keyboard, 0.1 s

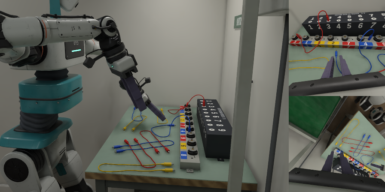R -13 220 825, 39 91 16, -37 0 93, 26. L 94 419 1330, 70 71 8, 10 0 -99, 22. Base. Camera 1251, 0 22 97, 100 -1 0

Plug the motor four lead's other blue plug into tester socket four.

L> d9 f4 w2 e1
